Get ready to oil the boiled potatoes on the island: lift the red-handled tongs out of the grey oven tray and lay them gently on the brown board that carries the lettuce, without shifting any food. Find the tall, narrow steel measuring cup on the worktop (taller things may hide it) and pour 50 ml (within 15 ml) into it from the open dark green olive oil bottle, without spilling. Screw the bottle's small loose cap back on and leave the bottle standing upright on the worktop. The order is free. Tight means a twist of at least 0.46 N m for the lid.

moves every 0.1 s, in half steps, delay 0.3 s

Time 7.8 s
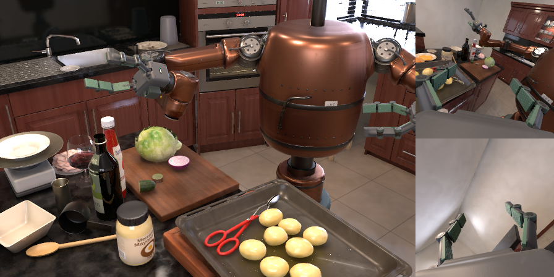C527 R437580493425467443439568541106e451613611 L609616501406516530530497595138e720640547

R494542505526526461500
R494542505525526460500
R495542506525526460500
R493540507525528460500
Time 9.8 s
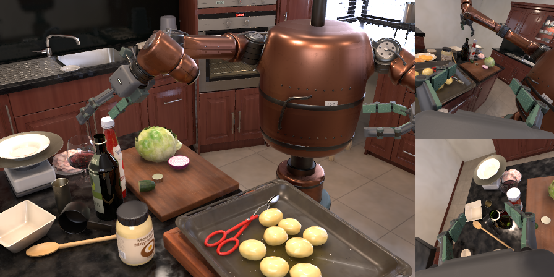C527 R431612497433571520550524583106e472584572 L609616501406516530530497595138e720640547

R500602503
R500598503505504494500
R500580503
R498550501
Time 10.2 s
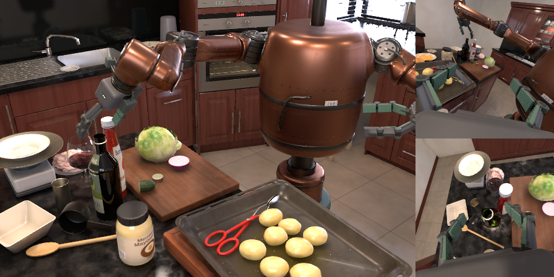C527 R430621498451579536563503578106e484584560 L609616501406516530530497595138e720640547

hold
hold
hold
hold
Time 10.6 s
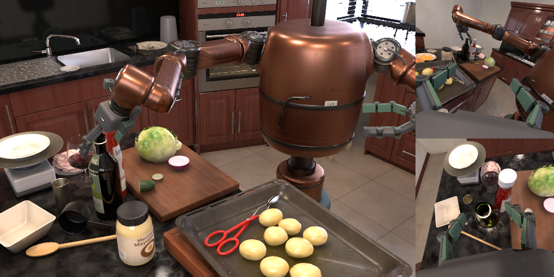C527 R430634499454580539564499577106e484591559 L609616501406516530530497595138e720640547

hold
R498520501500500500496
R497542502
R496562505
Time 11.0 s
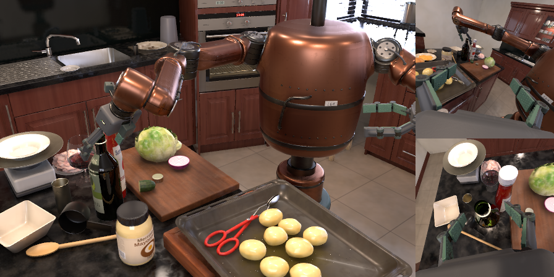C527 R430635498454580539564500577106e484591559 L609616501406516530530497595138e720640547

R495574504
R495576504497500500500
R495578504
R495578504
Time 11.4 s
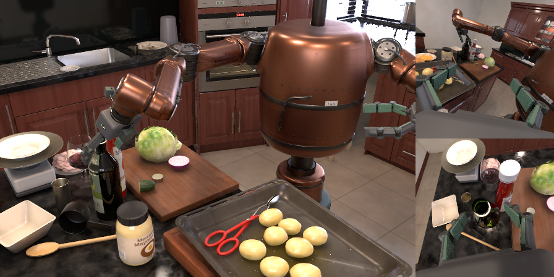C527 R430640499454580539564500577102e483594559 L609616501406516530530497595138e720640547

R495578504
R495570504
R497556502
R498536504
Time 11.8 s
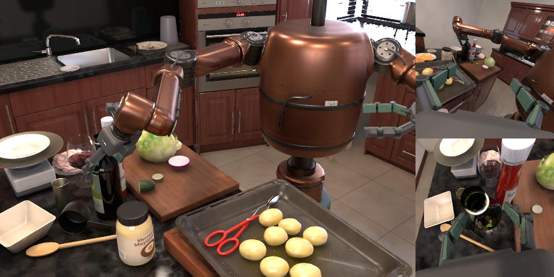C527 R429653499454580538564500577102e480601561 L609616501406516530530497595138e720640547

hold
hold
hold
R500500500
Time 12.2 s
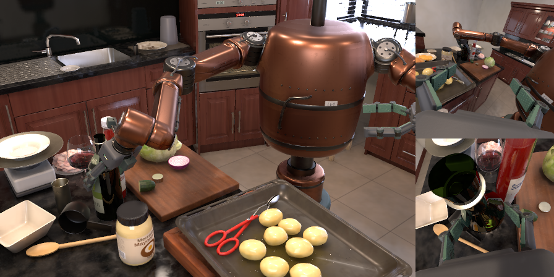C527 R428661499454580538564500577102e480604561 L609616500406516530530497595138e720640547

hold
hold
R500500500500500500460
R500500500500500500460
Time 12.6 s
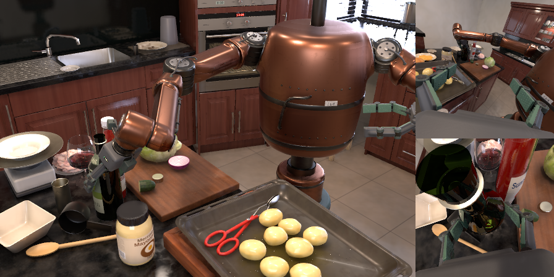C527 R428662500454580538564500577102e480605561 L609616500406516530530497595138e720640547

R501500502500500500460
R501498502500500500463
hold
hold
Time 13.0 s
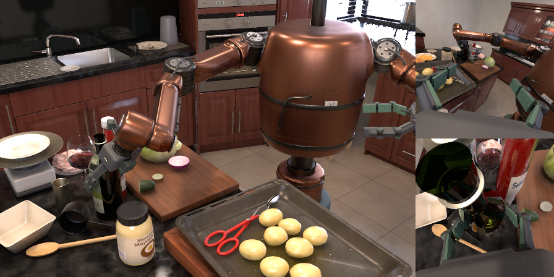C527 R428662499454580538564500577093e480605561 L609616500406516530530497595138e720640547

hold
hold
R499496498
R499476498e502482496
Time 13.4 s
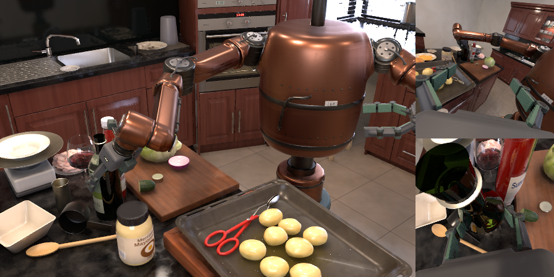C527 R429662500454580538564500577083e480605561 L609616500406516530530497595138e720640547

R498452494
R500422493
R503400490
R505388489
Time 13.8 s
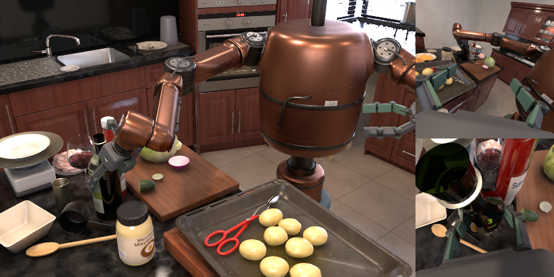C527 R428662499454580538564500577083e480605561 L609616500406516530530497595138e720640547

R503392488501500502500
R503408490
R503428493
R502452496
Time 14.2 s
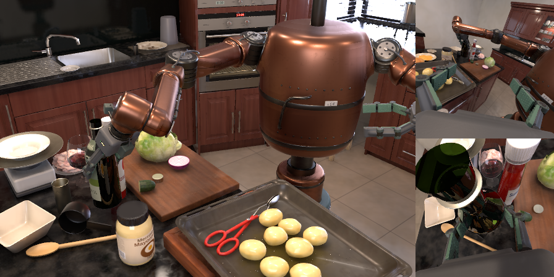C527 R428648498454580538564500577083e482599559 L609616500406516530530497595138e720640547

R502470499
hold
hold
R503494500
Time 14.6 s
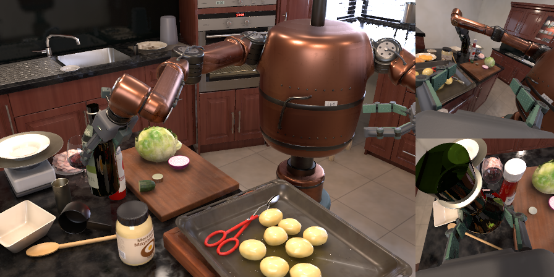C527 R428638497454580539564500577083e487593556 L609616500406516530530497595138e720640547

hold
hold
R499492498493498497500
R495490496484496492500
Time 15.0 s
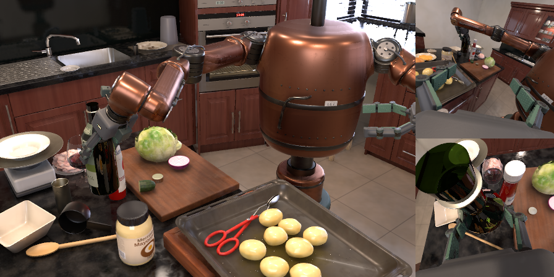C527 R428637496454580539564500577083e488593556 L609616500406516530530497595138e720640547

R488486494472494486500
R485482493464492481500
R483480493458492479500e418470584
R483476490455492478500
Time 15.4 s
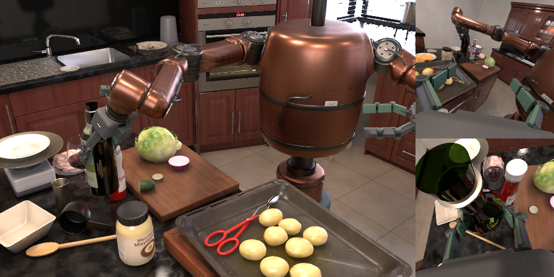C527 R428637496455582535563502578083e486593557 L609616500406516530530497595138e720640547

R482476489454492477500
R483476487452490475500
R481480484452490475500
R482484481454490477500
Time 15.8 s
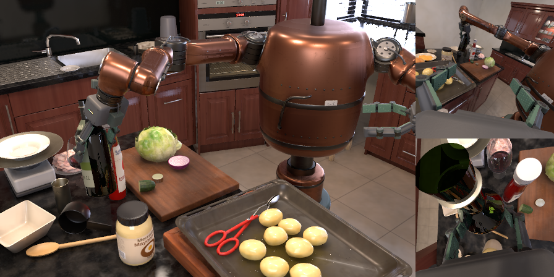C527 R425635494463592514560512579083e473589569 L609616500406516530530497595138e720640547

R481492474454490477500
R482500469454490477500
R479512461452492475500
R479522454452492475500
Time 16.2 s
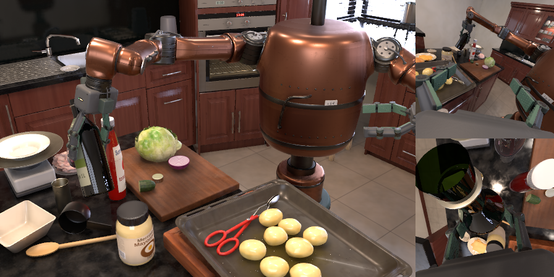C527 R422634492476596489559523577083e464588582 L609616500406516530530497595138e720640548

R477532448452492475500
R476538443454490477500
R477540440455492478500
R479540444457492482500
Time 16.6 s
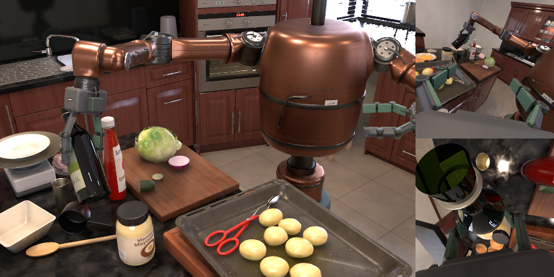C527 R418637485489593465559534573083e459591590 L609616500406516530530497595138e720640548

R483532453464494484500
R485524466472496488500
R490510480
R497502490489500495500
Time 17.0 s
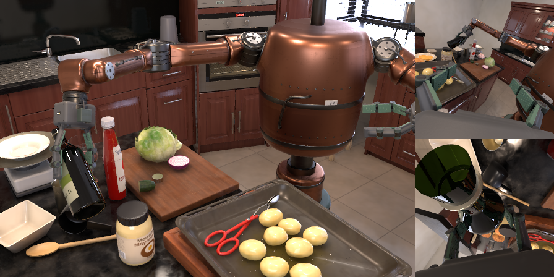C527 R415644476502584445560543568083e458597591 L609616500406516530530497595138e720640548

hold
hold
hold
hold
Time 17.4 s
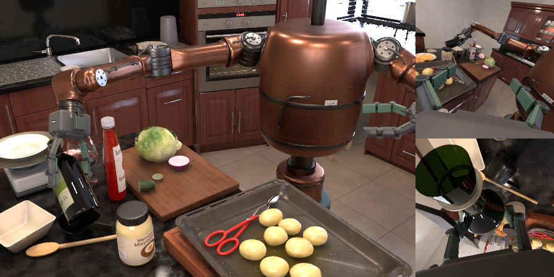C527 R413647473506578438561547564083e459601589 L609616500406516530530497595138e720640548

hold
hold
R502490503
hold
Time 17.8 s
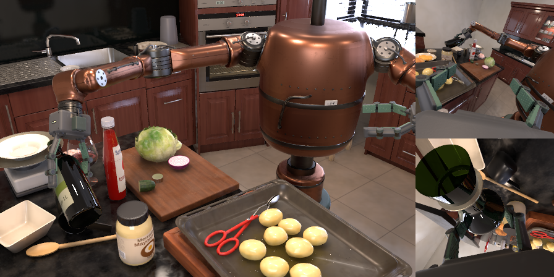C527 R413647473506578437561547564083e459602589 L609616500406516530530497595138e720640548

hold
R502492503
hold
hold
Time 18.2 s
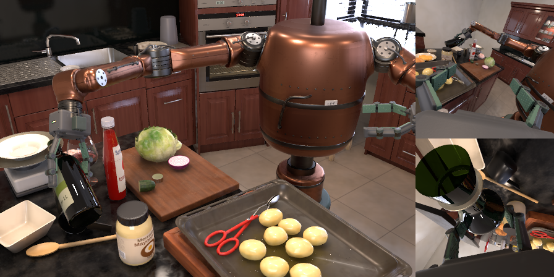C527 R413646473506578437561547564083e459602589 L609616500406516530530497595138e720640548

hold
R503494500491500494500
R503496500485500489500e489504515
R503498498475500483500
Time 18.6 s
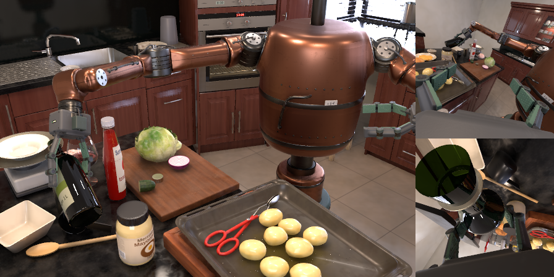C527 R413646473506578437561547564083e459601590 L609616500406516530530497595138e720640548

R502500499472500481500
R502504499470500480500
R503508500474500482500
R501520502475502483500
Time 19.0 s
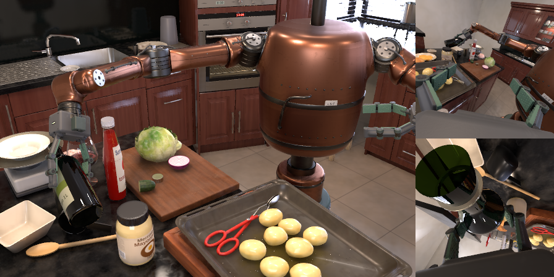C527 R414647472510573432563548561083e458602591 L609616500406516530530497595138e720640547

R501528502479502485500
R501538502479500485500
R500540503481500487500
R500540503482500489500
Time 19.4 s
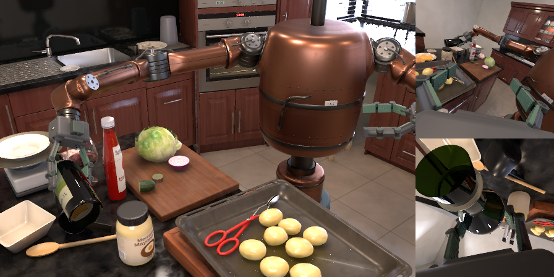C527 R414649472516561423568550554083e456607596 L609616500406516530530497595138e720640547

R501534504486502491500
R502520503490500493500
R502508503
hold
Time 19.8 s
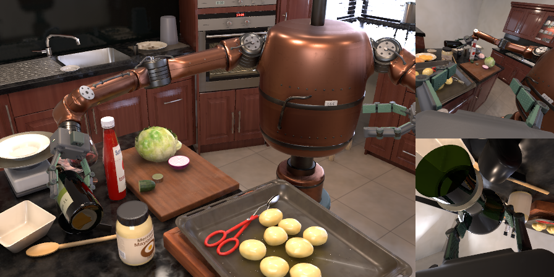C527 R414656472520552417572550549083e456614597 L609616500406516530530497595138e720640547

hold
hold
hold
hold
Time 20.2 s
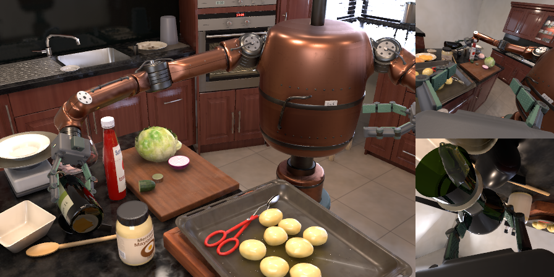C527 R414659472522549416573550547083e456617597 L609616500406516530530497595138e720640547

hold
hold
hold
hold
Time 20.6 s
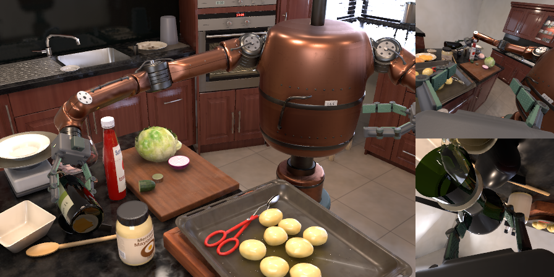C527 R414659472522549416573550547083e457617597 L609616500406516530530497595138e720640547

hold
hold
hold
hold
